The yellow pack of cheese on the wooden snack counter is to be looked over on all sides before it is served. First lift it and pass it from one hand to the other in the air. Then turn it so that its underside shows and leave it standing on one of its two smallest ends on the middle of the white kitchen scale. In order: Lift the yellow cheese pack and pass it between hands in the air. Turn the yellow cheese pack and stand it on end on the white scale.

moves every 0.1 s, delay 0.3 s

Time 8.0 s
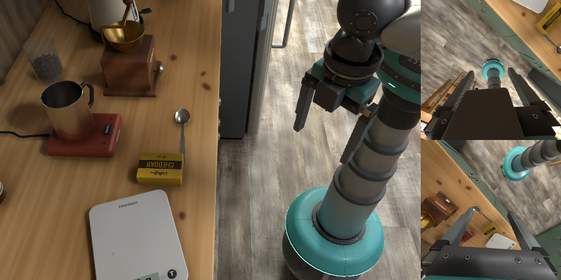C550 R518610425500600499568500427080e535565489 L544616345500600500432500573080e606569321

hold
R498503500499504500500 L494505503500502502500
R496507500496511499500 L485512507500505505500
R494510500494515499500 L475519512500508509500
R493511500494516499500 L468524516500511512500
R494511500494516498500 L464528517500512513500
R493511500494517497500e496526506 L463529517499512513500
R493511500495517497500e499522507 L463528518498512514500
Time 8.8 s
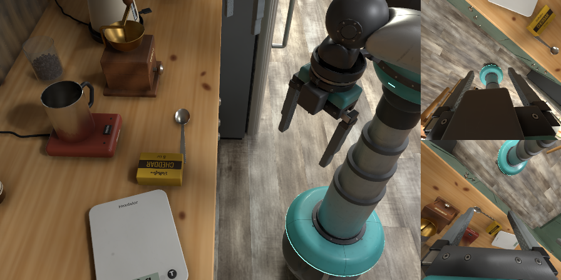C550 R516614426501600492553493415080e534572492 L535623349488599500441493580080e603573322

R493510500495516497500e503513507 L463528518498512514500
R494510500495515497500e509502509 L463528518498512514500
R494510500494516497500e514492510 L463527517497512514500
R494511501494516496500 L464527517496511514500
R494511501494516495500 L464527517495511515500
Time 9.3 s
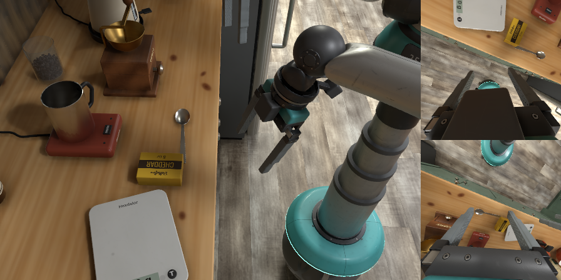C550 R512620425502598481525481405080e535581496 L515639359465594502463484591080e595584325

R493511501495516495500 L463527517495511515500
R493510501495516495500 L463527517495511514500
R493510501495516494500 L464526517494510514500
R493510501495516494500 L464526517493509514500
R494510500494515494500 L467524515494508513500
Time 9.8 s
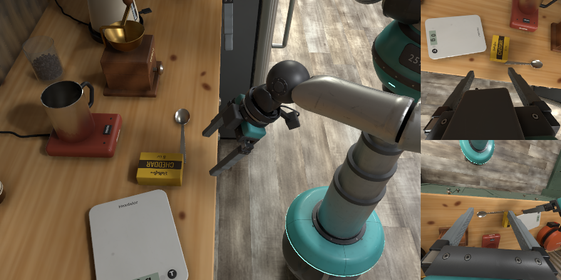C550 R509625426504595470493470405080e542576500 L495653368443582505487486598080e587595332

R494510500494515494500 L472520513494507512500
R495507500496511495500 L482513508496504508500
R498503500499505498500 L492506503
hold
hold
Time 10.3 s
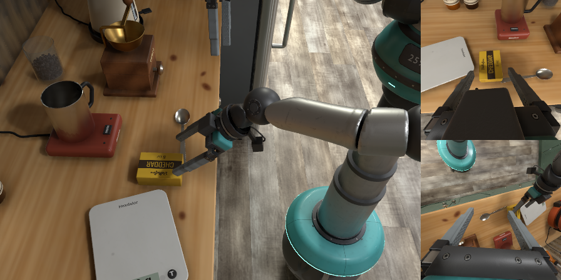C550 R505630426505591460465464413080e545575502 L480665375428569506503495600080e581606343

R500500500 L500501499
L496505498499500501500
L492511497
L489516498
L488518499
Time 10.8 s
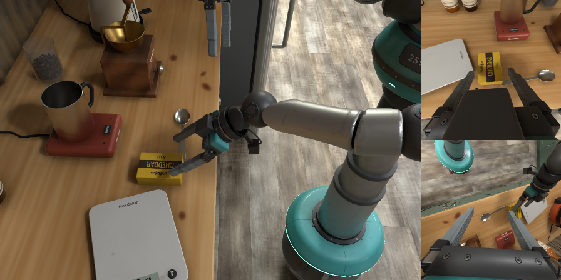C550 R505630426505592460464464414080e545575502 L478666375427568505503496600080e581607344

L489518501
L490515501500500500495
L493511501
L496507500500500500495
L498503500499500500495
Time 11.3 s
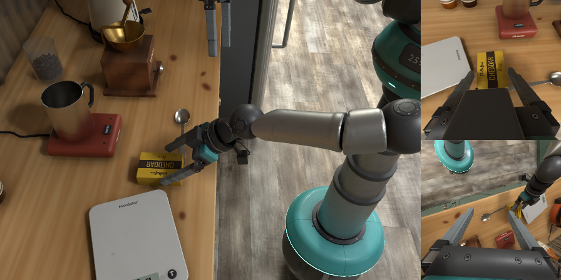C550 R505630426505592460464464414080e545575502 L473675375427568505503496600078e578613353

L499501500500499500495
L500500500500500500495
L500500500500500500500
hold
hold
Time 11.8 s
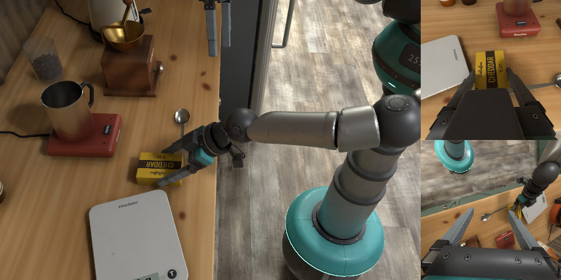C550 R505630426505592460464464414080e545575502 L471676375427568505503497600070e577615356

hold
R495500496497507497473 L500489500
R490499493495513493500 L500476500500500501500
R488499491494516491500 L498462500500502503500
R488499491495516491500 L499458501501505505500
R488499491495515491500 L499464502501508508500
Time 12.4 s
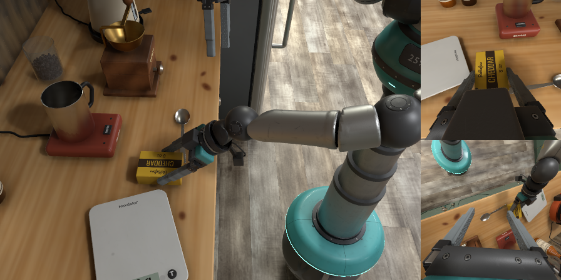C550 R502630424506589455452463421063e544576502 L472670375427568505503497600070e577612354

R488498491494515491500 L498476503501510512500
R488499491494515491500 L498482504501512514500
R488499491495515490500 L499483504501512514500
R488499491495515490500 L499483504501511514500
R488499491495515489500 L499483504501511515500
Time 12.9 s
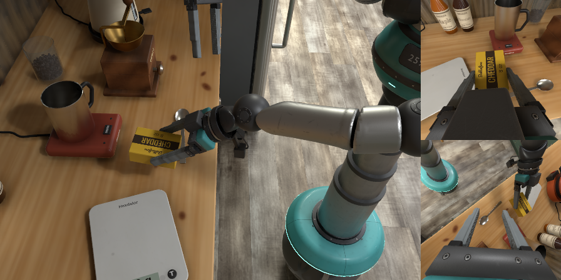C550 R497630419507584446428466439053e540579500 L471656376418555517519497598070e581606343

R488499492495514489500 L500483504501510515500
R488498491495514489500 L500483503501510515500
R488498491495514489500 L500483503501510515500
R488499491495513488500 L500483503500509516500
R487499492495513488500 L500483503500508516500
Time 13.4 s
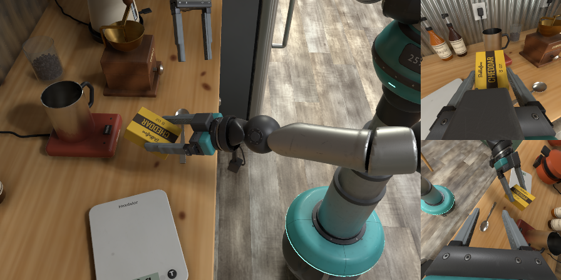C550 R490629415507577436409479464053e536583498 L470647378412531535538504592070e585610337

R488499491495513487500 L500482503501508516500
R488498491495512487500 L501482503501508516500
R488498491495512487500 L502484503501507515500
R488499492495512487500 L501490502501504510500
R488498492495512486500
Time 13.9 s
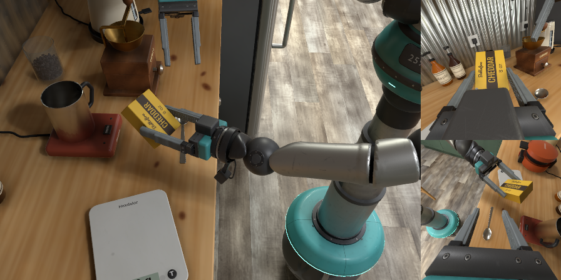C550 R483628410509568427401500488053e531589495 L471638380413506549550517585070e586614338

R488498491495511486500 L500499500500500501500
R487498491495511486500
R487498491495511485500
R488498491495510485500
R488498491495510485500
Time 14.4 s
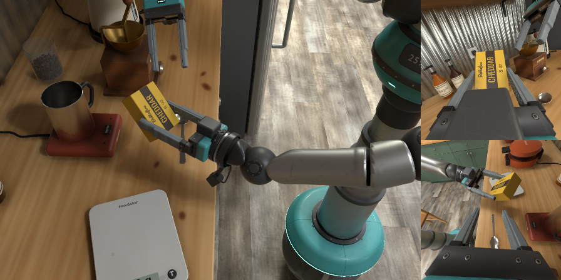C550 R477627405509559420404526508053e527596491 L471635380415498553551521583070e585616340

R488498492496510485500
R488498492496509485500
R488499491495509485500
R488499491495508484500
R489498493496507485500
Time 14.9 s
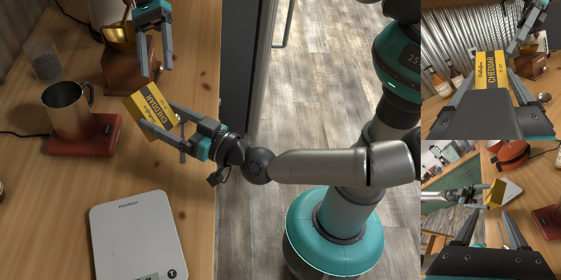C550 R470626400510548413420556521053e523604484 L471635380415498553551521583070e585616340

R493498495498505491500
hold
R500500500
hold
hold
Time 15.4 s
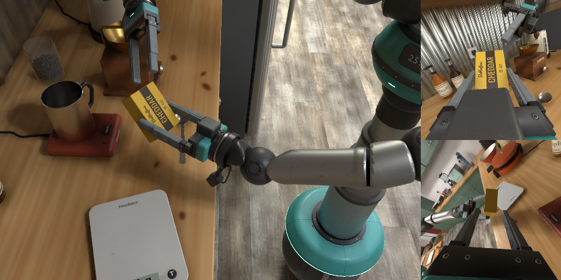C550 R466625398510541410433570524053e521607480 L471635380415498553551521583070e585616340

hold
R502504494
R503508485500499500495
R504512474
R504514468
R504515468500500500495
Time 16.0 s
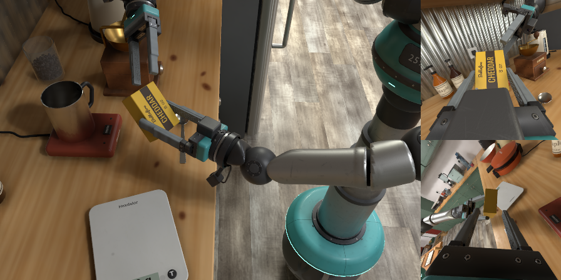C550 R466627395511542410433570524052e520609478 L471635380415498553551521583070e585616340

R503512473
R502508481500500501495
R502505489
R501502495500500500495
hold
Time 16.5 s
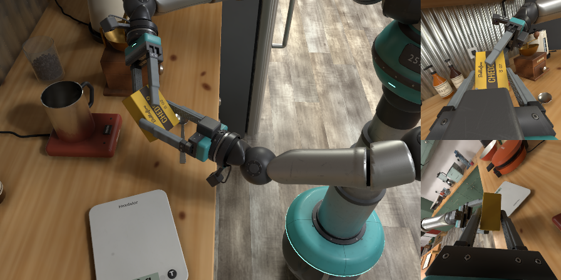C550 R468634380511542410432570524038e518614471 L471635380415498553551521583070e585616340

R500501500500501500495
hold
hold
hold
hold
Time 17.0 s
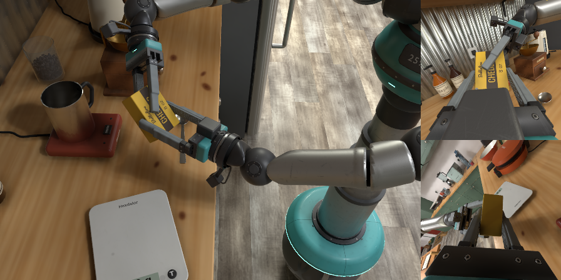C550 R468634379511541410433570524035e518614470 L471635380415498553551521583070e585616340

L500499501500500500510
hold
hold
hold
L507502494
L519501487
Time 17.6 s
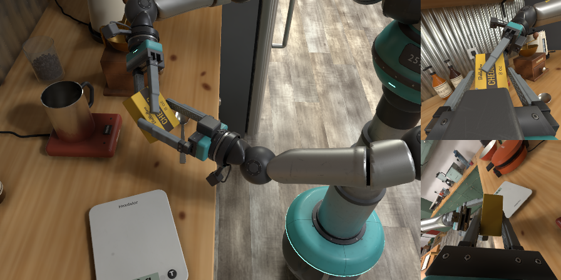C550 R468635379510542410432570524035e518614471 L471635381415498553551521583080e585615340

L531500479
L538500475
R500499500499497506500 L540500472500500500500
R500499500498491518500 L539500469
R500500500496486530500 L537500467
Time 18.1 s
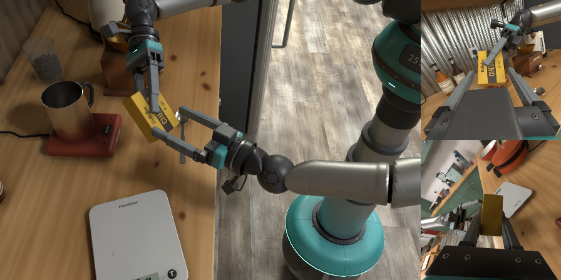C550 R468634379511542410433570524035e518614471 L482635373415498552551521583080e596617327

R500499500495482538500 L535500468
R500499500495480542500 L531500471
R500500500495479544500 L526500475
R500500500494478545500 L518500483
R500499500494478545500 L508500493
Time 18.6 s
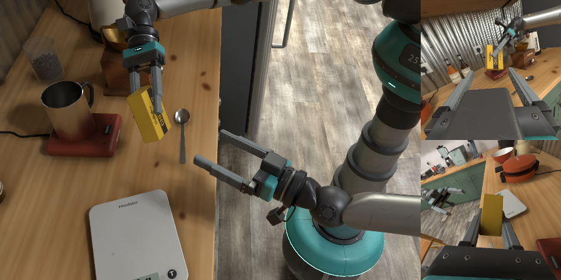C550 R468634379510542410401515495035e518616470 L503635355415498552551521584080e616614313

R500500500494479544500
R500499500494479544500
R500499500495481541500
R500499500496484535500
R500500500497488525500
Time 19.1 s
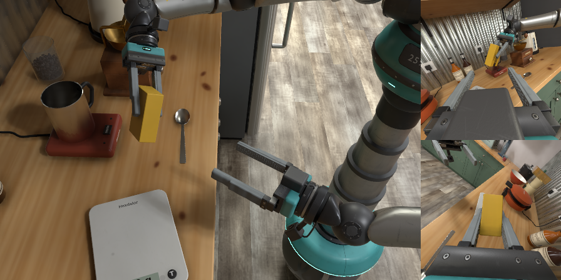C550 R468634379511541409425444466035e519619468 L507635352415498553551521583080e620613311

hold
R500499500500499503500
hold
hold
R499502493502505495500
